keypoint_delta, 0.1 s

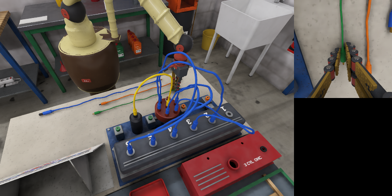R 153 640 620, 1 100 0, -31 0 95, 12. Base. Camera 659, -2 76 65, 100 2 0

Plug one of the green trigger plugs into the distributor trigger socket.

R500494500495499510502500488 B500500500
